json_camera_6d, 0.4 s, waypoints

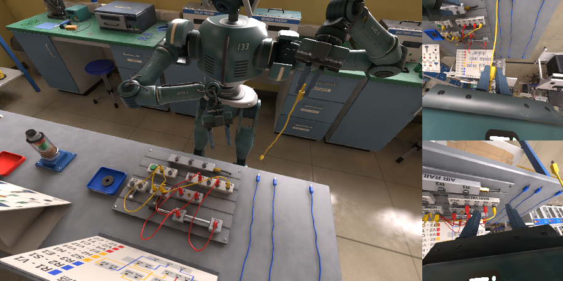R 36 14 768, 15 97 20, 97 -18 17, 56. L 244 -130 525, -37 90 24, 81 44 -38, 13. Base. Camera 710, 1 -67 -74
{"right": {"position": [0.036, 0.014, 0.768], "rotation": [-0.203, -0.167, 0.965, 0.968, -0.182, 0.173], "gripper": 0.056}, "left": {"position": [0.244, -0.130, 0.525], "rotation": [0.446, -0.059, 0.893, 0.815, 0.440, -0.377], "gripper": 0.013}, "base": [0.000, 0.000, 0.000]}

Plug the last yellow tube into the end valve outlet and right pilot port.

{"right": {"position": [0.126, 0.043, 0.770], "rotation": [-0.325, -0.103, 0.940, 0.911, -0.301, 0.282], "gripper": 0.056}, "left": {"position": [0.245, -0.164, 0.487], "rotation": [0.446, -0.056, 0.893, 0.814, 0.440, -0.379], "gripper": 0.000}, "base": [0.000, 0.000, -0.001]}
